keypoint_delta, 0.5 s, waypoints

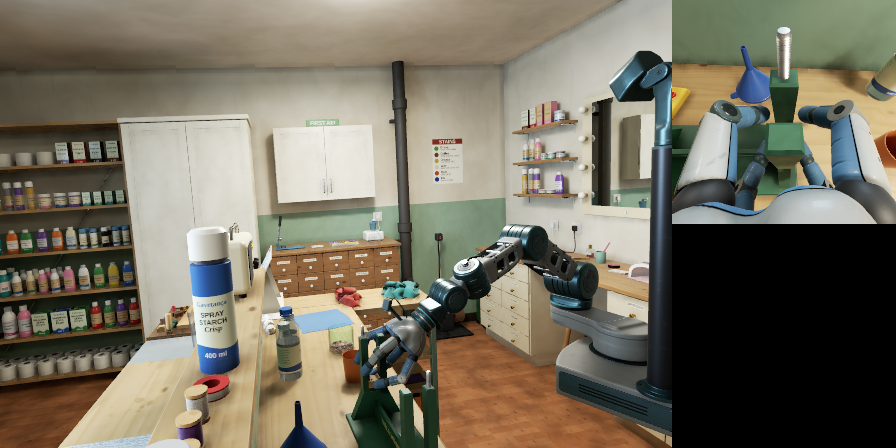R 57 446 875, -77 61 -18, 26 56 78, 50, tips 0 -38 158, 38 0 157, 0 31 159, -31 0 159. Base. Camera 564, -1 10 99, 100 6 0

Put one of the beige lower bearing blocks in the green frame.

R500506500504508511496492489i500500500m500498498r502500498 B500500500
